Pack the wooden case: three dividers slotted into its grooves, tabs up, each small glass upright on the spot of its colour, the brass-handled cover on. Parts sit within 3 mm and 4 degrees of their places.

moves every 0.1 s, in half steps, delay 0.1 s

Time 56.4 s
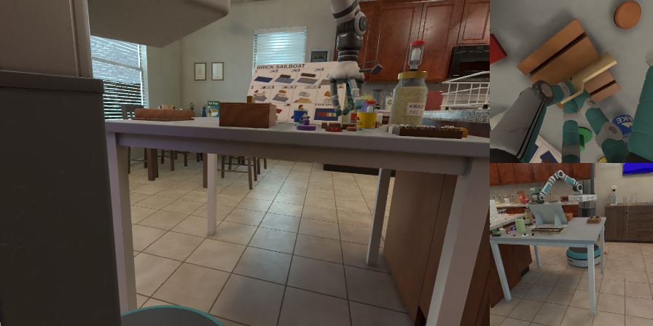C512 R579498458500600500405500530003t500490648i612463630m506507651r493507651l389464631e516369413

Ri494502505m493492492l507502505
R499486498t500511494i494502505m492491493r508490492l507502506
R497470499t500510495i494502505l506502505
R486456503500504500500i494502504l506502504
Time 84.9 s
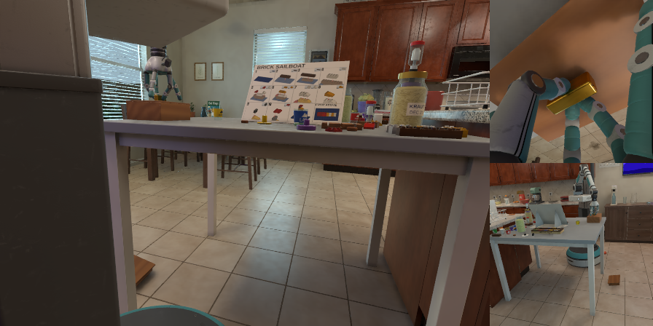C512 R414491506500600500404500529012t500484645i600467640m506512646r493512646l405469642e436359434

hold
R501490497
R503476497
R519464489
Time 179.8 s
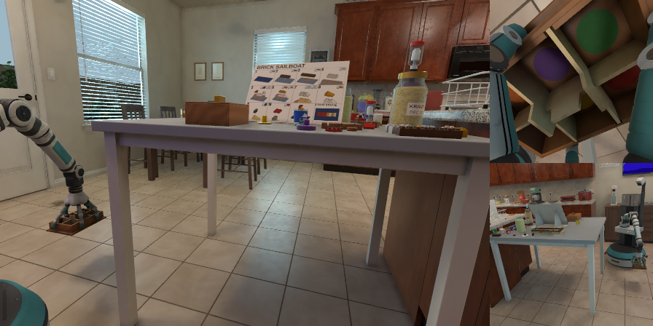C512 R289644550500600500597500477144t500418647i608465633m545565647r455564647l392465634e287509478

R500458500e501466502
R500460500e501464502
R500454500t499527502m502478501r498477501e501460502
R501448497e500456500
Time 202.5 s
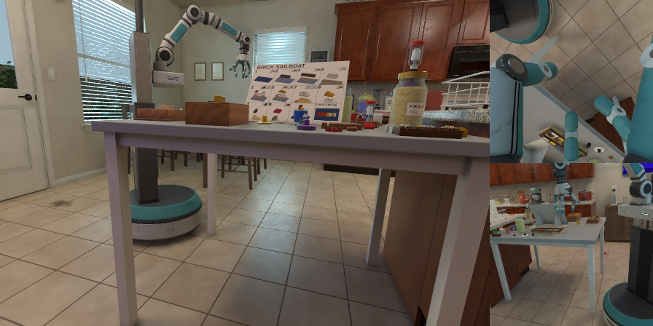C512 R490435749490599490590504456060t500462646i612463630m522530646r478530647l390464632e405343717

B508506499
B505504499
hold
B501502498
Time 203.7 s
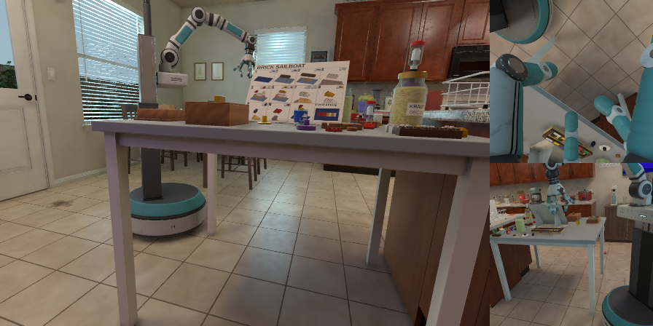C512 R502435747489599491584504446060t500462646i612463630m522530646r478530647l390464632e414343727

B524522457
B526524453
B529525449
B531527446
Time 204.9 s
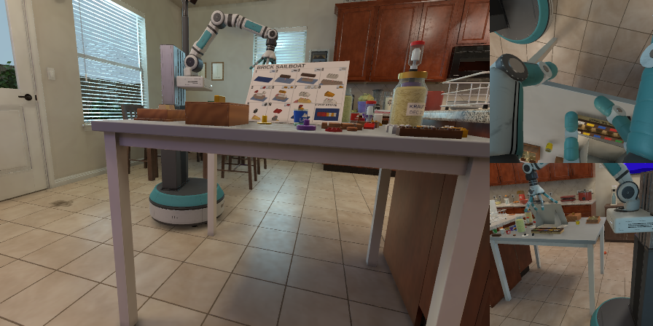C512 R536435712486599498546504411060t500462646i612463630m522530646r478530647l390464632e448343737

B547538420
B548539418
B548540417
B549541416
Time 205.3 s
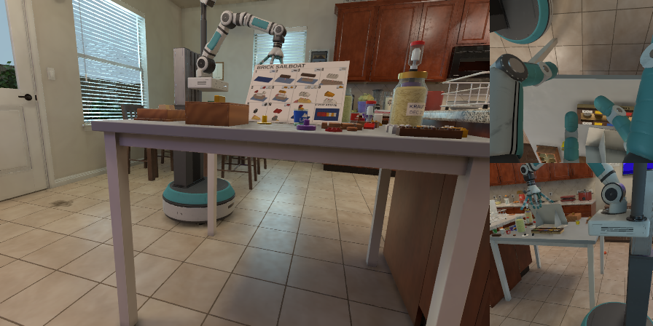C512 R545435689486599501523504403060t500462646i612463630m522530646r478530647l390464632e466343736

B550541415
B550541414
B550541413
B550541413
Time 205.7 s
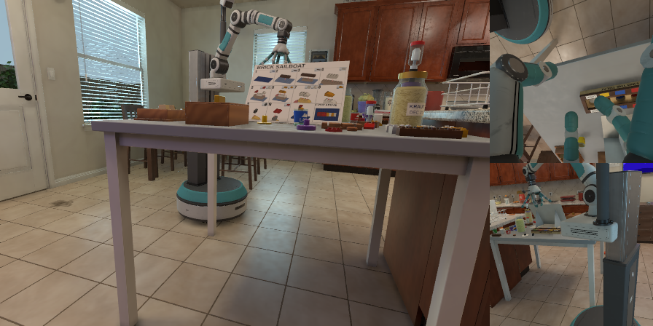C512 R548435665487599505497504400060t500462646i612463630m522530646r478530647l390464632e483343730

B551541414
B550541414
B550541415
B549541416
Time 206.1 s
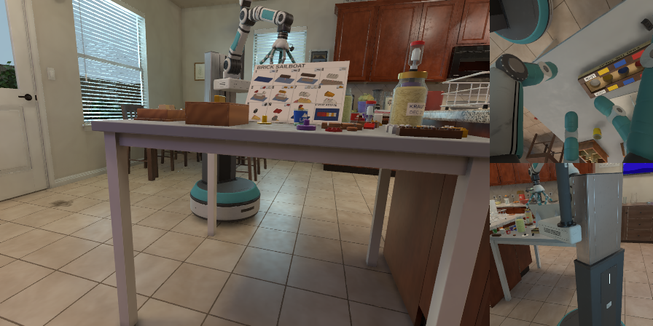C512 R545435639488599508471504405060t500462646i612463630m522530646r478530647l390464632e499343719

B548540417
B547539418
B547538420
B546537422
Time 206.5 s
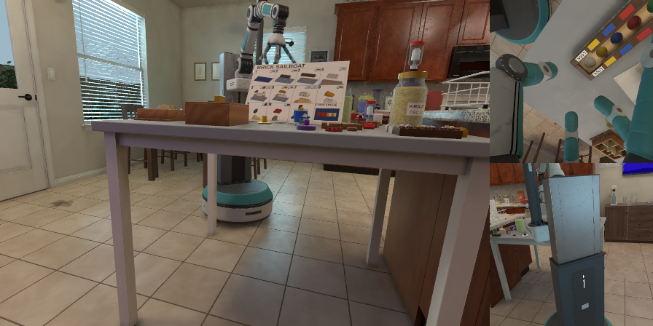C512 R535435617491599511448504415060t500462646i612463630m522530646r478530647l390464632e511343706

B544537424
B542536426
B540534429
B539533432
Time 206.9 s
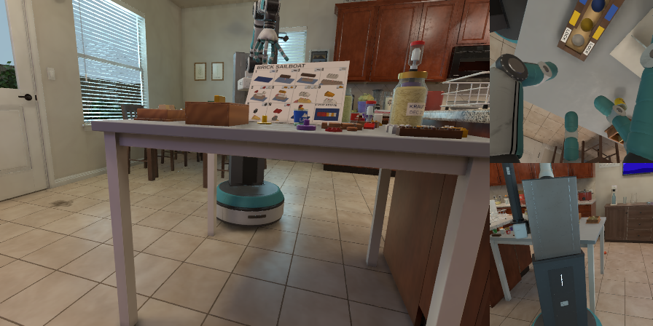C512 R522435599493599512430504429060t500462646i612463630m522530646r478530647l390464632e519343691

B537532435
B535530438
B533528442
B531527446
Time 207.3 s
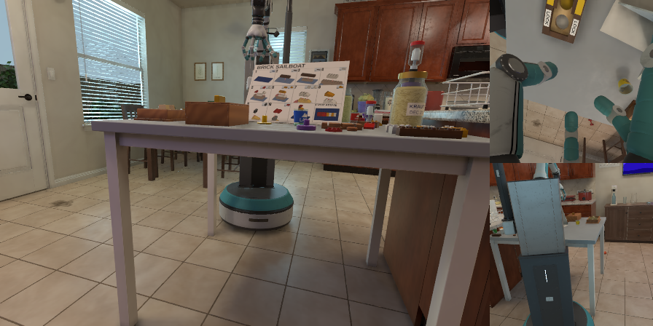C512 R508435587496599514417504444060t500462646i612463630m522530646r478530647l390464632e523343677

B529526449
B527524453
B524521457
B521519462
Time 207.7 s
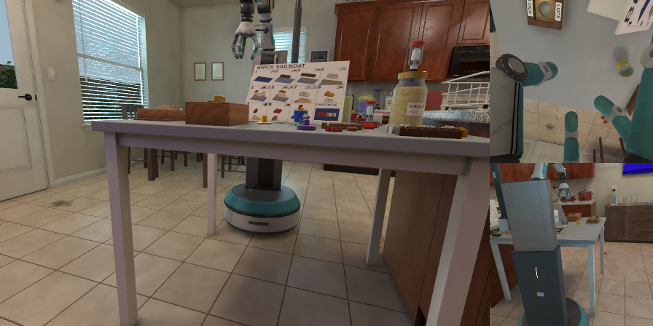C512 R494435578498599514409504459060t500462646i612463630m522530646r478530647l390464632e524343663

B519517466
B517515470
B514513475
B511511480
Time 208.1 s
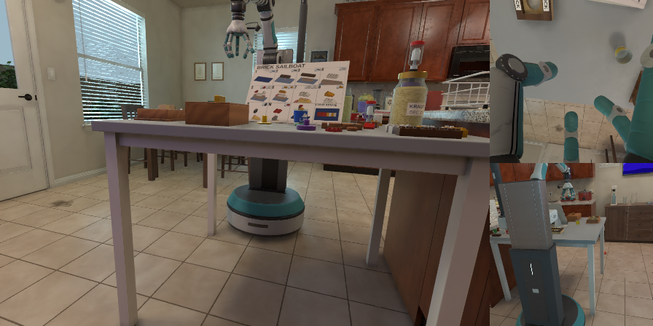C512 R487435575499599514406504467060t500462646i612463630m522530646r478530647l390464632e524343658

B508508484
B506505489
B503503494
hold
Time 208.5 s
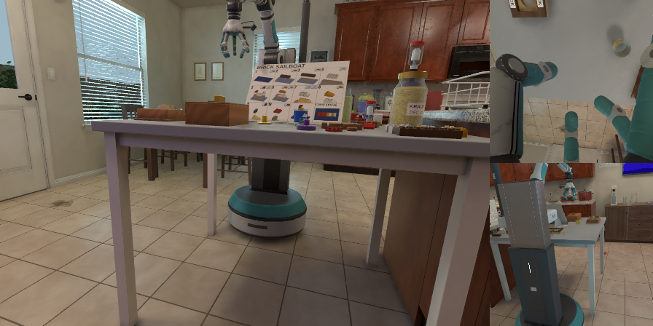C512 R483435574500599514405504471060t500462646i612463630m522530646r478530647l390464632e523343655

hold
hold
hold
R496512495
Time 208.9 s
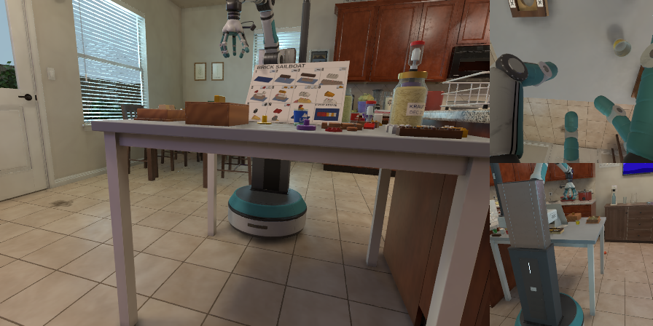C512 R483435574500599514404504471060t500462646i612463630m522530646r478530647l390464632e523343654

R491528488500498500500
R485552476500494500500
R479574465500492500500
R474590458500492500500
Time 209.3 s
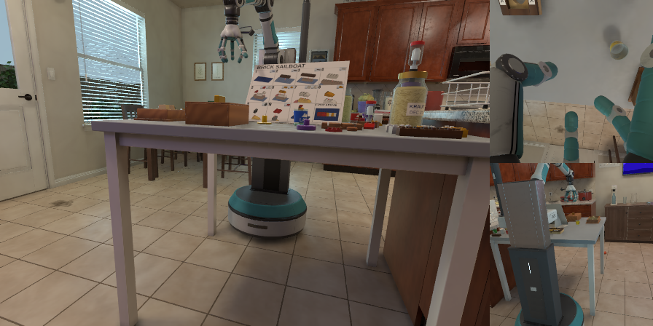C512 R480444570500599514405504468060t500462646i612463630m522530646r478530647l390464632e521347650

R473598454498492501500
R473600454498490501500
R473600454498490501500
R473598454498490501500
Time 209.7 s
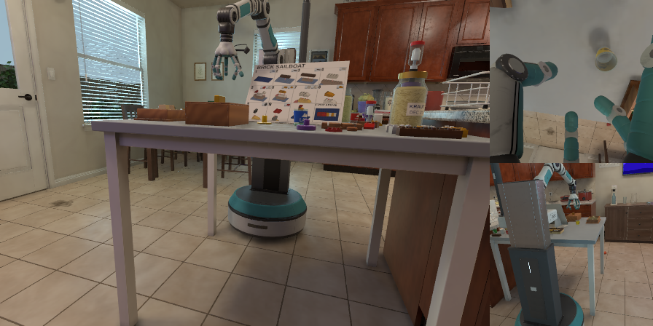C512 R475465559499599515408505462060t500462646i612463630m522530646r478530647l390464632e515361637

R474596456498492501500
R476586462498492501500
R480572467498494501500
R486548478498496501500
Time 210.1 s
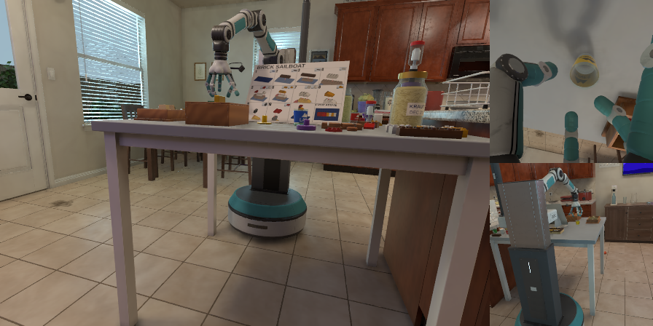C512 R469486550498599515410505456060t500462646i612463630m522530646r478530647l390464632e510379626

R491528488498496501500
R497510497
hold
R501498502
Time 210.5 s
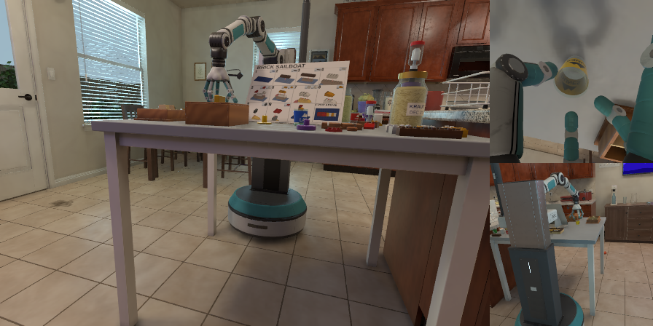C512 R468491547498599514411504454060t500462646i612463630m522530646r478530647l390464632e509388623

hold
R501500502
R499508503
R499518503t500501500m499499500r501498500l497499498
R499524503t500505500m497496500r503496500
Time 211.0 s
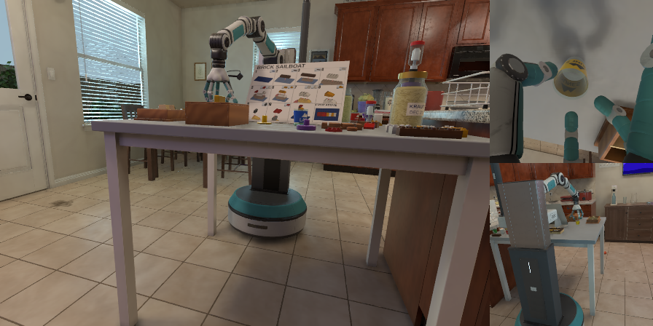C512 R468493547498599514411504454060t500462646i612463630m522530646r478530647l390464632e508389623

R501524502r503496500
R501518502t500505500m497496500r503496500
R501512502t500505500m497496500r503496500
Rt500505500m497496500r503496500
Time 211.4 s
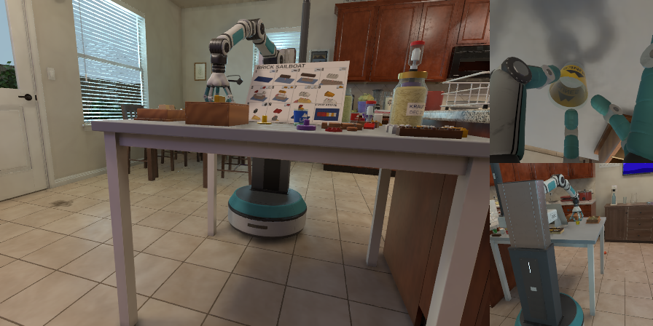C512 R468498547498599514411504454049t500467646i612463630m519526646r481526647l388464629e508392622

Rt500505500m497496500r503496500
Rt500499500m497496500r500500499
Rm497496500r500500499
Rt500503499m500499500r502497499
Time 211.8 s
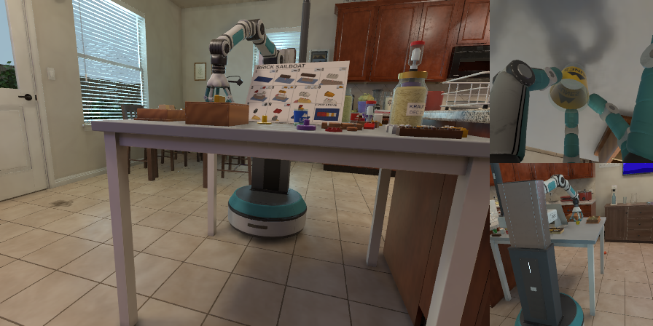C512 R468498547498599514411504454044t500468647i612463630m516522647r482525647l387463629e508392622

Rt500508498i499500500m499499499r504495499l502500502
Rt500511496i497501503m498497497r505493497l505501504
Rt500511496i493502506m496494497r506491497l506502505
R499496503i493502506r505491496l506502505
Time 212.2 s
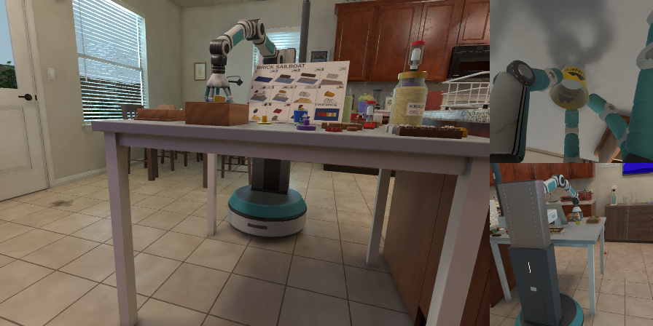C512 R468498547498599514411504454042t500471646i609464633m516522646r483525647l390464631e508392622

R499484503i493502505l506502505
R496466506500496500500i495502504r505491496l506502505
R480446516499482498500i496502503l506502504
R463432526499466496500i495502503l506502504
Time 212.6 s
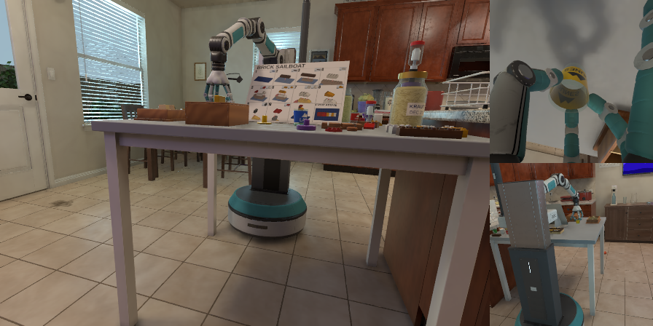C512 R467494547497599514413504451041t500471647i602467638m516522646r483524647l397466637e508390623

R445434541497452499500i497501502l506502504
R431442550498440501500i497501502r505491496l507502504
R425460557498436501500i496501502l507502504
R425476557499436503500i497501502r505490496l506502503
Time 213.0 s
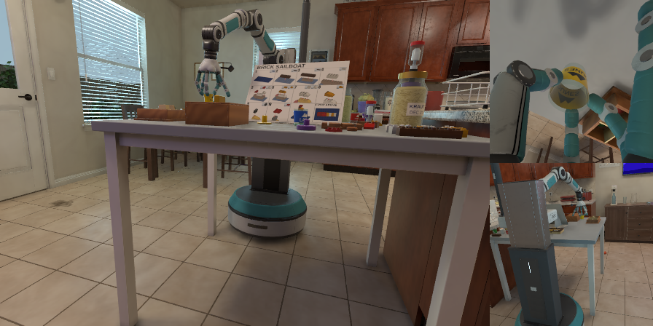C512 R454481556493599510438504422041t500471647i598468641m516522646r483524647l404469642e505378630

R425488557499436503500l506502503
R429494556499436503500i498501501
R435496551501444504500i499500500
R447498542503454503500
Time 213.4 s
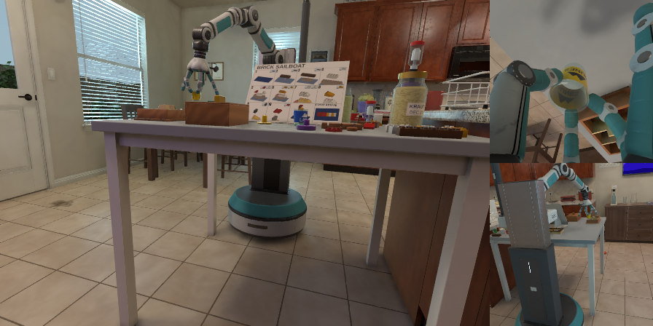C512 R438479568488599505481502402041t500471647i594469643m516521646r483524647l411471645e500371638

R464498530504468501500i498500501m497495498
R479498518502482499500
R492498507500492500500t500509497i497501502
hold
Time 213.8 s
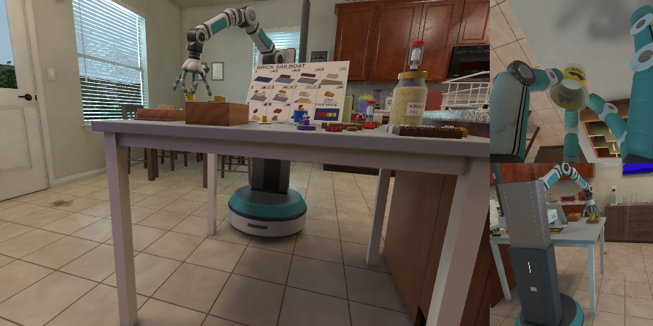C512 R430479573487599504501504400041t500471647i593469644m516522646r483524647l411471645e496370641

hold
Rt500509496i500500499
hold
hold
Ri498501501
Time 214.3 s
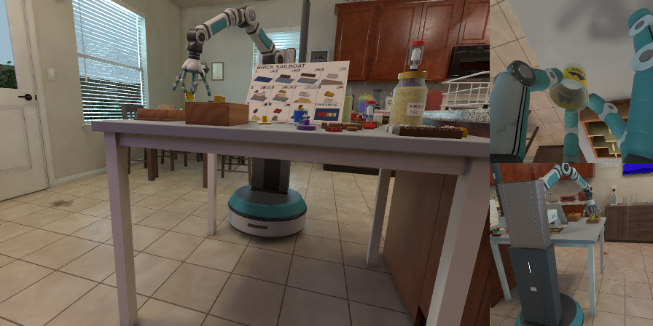C512 R430479573487599504502504400041t500471647i591470644m516521646r483524647l411471645e496370641

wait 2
B502500500
B507502500
B515504500
B523506500
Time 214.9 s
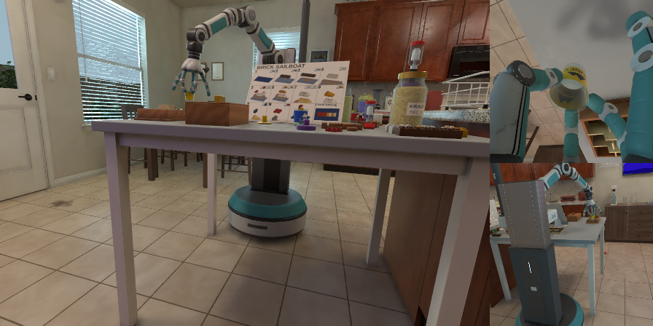C512 R430479572487599504502504400041t500471647i589471645m516521646r483524647l411471645e496370640

B531508500
B537509500
B541510500
B544511500
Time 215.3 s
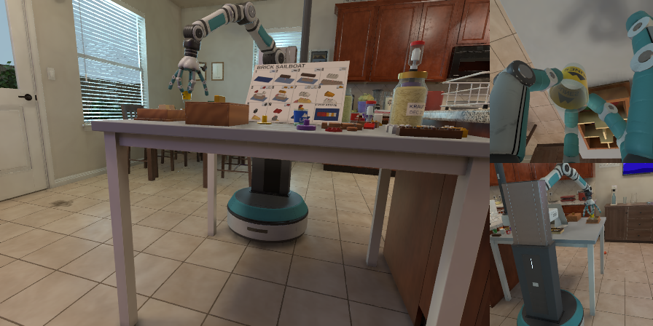C512 R429479557487599504502504400041t500471647i589471645m516521646r483524647l411471645e495370627

R501496504 B547512500
B548512500
B548512500
B546512500
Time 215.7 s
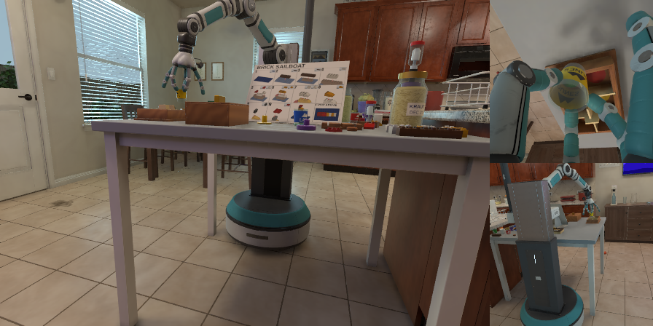C512 R428479533487599504502504400041t500471647i589471645m516521646r483524647l411471645e494370601

Rm497496498r505490495 B543511500
B538509500
B532508500
B526507499
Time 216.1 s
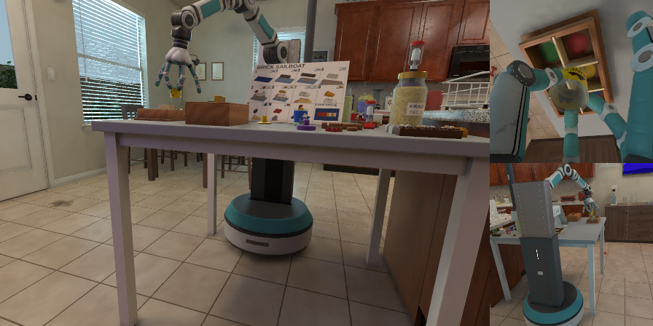C512 R427479517487599504502504400041t500471647i589471645m516521646r483523647l411471645e493370587

B519505499
B511503500
hold
hold
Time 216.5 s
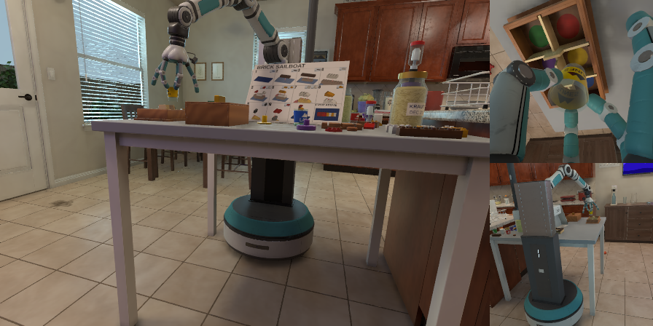C512 R427479510487599504501504400041t500471647i589471645m516521646r483523647l411471645e493370578

hold
hold
hold
hold
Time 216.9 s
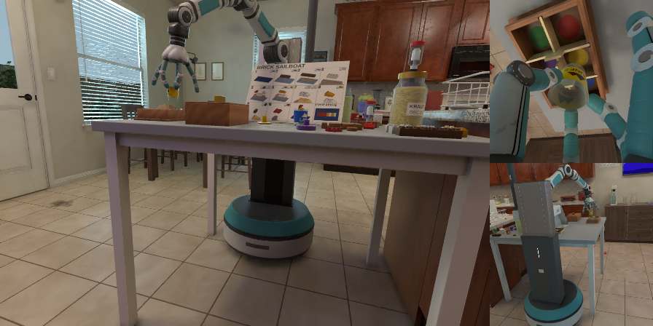C512 R427479510487599504501504400041t500471647i589471645m516521646r483523647l411471645e493370578

hold
hold
R501512502
R500530500
R500548500
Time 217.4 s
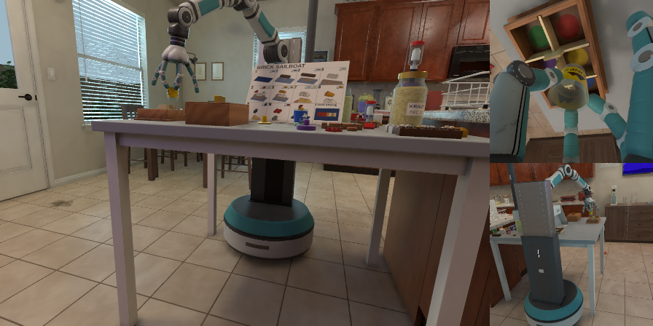C512 R427480510487599504501504400041t500471647i589471645m516521646r483523647l411471645e493371578

R503558501
R503554501
R501542502t500507498m498497499r504492497
R501528502t500502499m499499499r501497499
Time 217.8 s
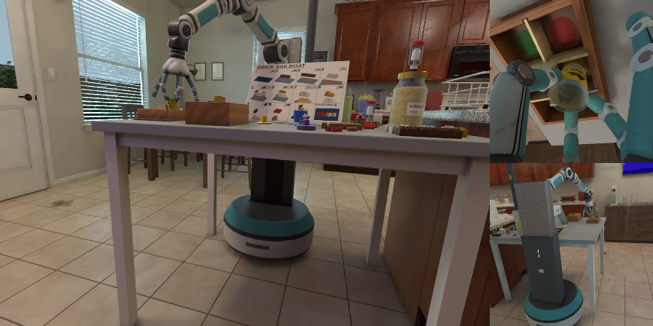C512 R427492510487599504501504400041t500471647i589471645m516521646r483523647l411471645e490377575

R501516502t500499500m500501500r500501500
R501506502r500501500
Rm501501500r500501500
Rt500499500m501501500r499501500
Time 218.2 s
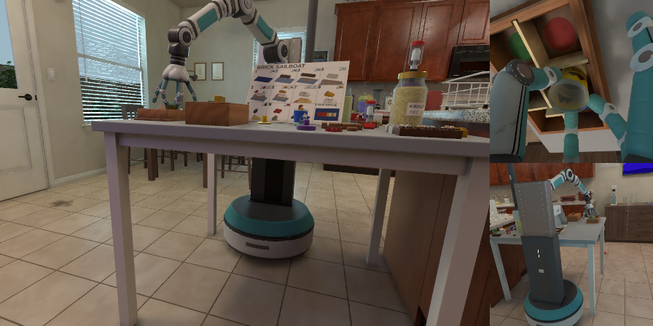C512 R427497510487599504501504400043t500469647i589471645m516522646r482525647l411471645e490379574

Rt500497500m502503500r498502500
Rt500496500m502503500r498503500
Rt500498500i507498497m503504500r499502500l493498497
Ri513496492l485495491
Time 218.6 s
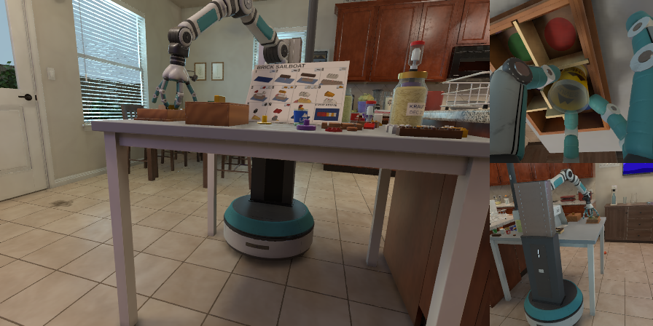C512 R427497510487599504501504400050t500466647i589471645m518525646r480527647l411471645e490379574

R501490502i513496492l484495491
R501478502i513496491l487496491
R510456505t500498499i511496492m502503500r498502499l489497491
R526430508500502500500t500496499i509497493m503504500r497503499l492498493
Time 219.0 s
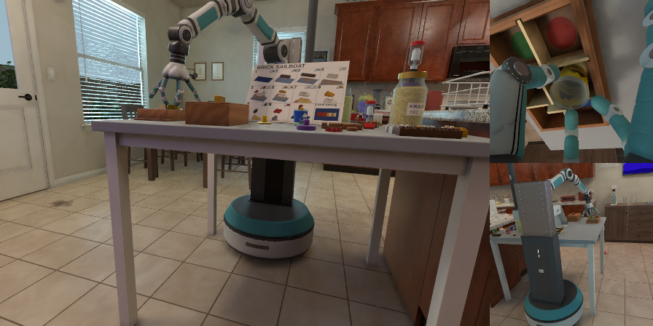C512 R427494510487599504501504400052t500466647i604466636m520527646r480527647l394466635e490378574

R552416513500506500500i507498494r498503500
R580418520500508500500t500498500
R598424524500510500500
R605428526500512500500
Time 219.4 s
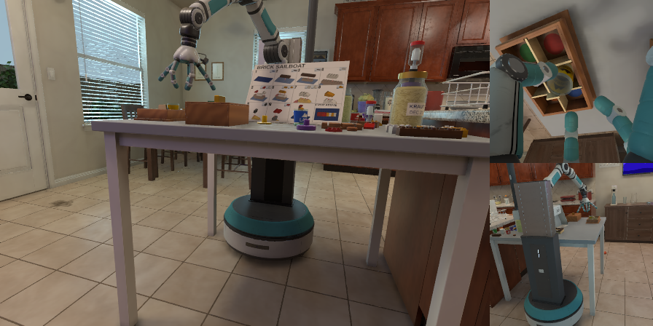C512 R443475514487599504496503400060t500462646i612464630m522531646r478530647l388464630e502359582

R606434528499512498500
R608438529501510497500
R610438528501512497500
R611440526501512497500
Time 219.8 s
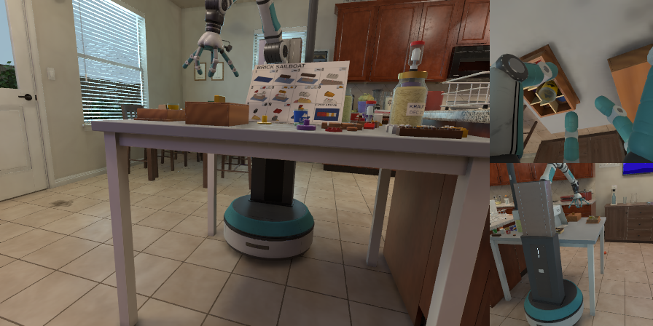C512 R463463519487599504488503401060t500462646i613464629m523531646r478531647l388464630e513347589

R611442526499512498500
R611444526501512497500
R611444526501512497500
R613446525501512497500
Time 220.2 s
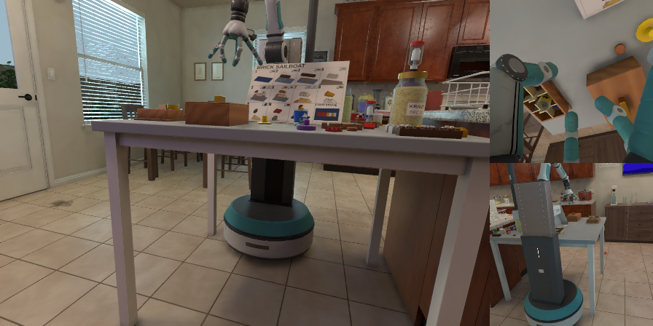C512 R488450524488599505479503402060t500462646i613464629m523531646r478531647l388464630e526337601

R613448525501512497500
R615450524501512497500
R615452524501512497500
R615452524501512497500
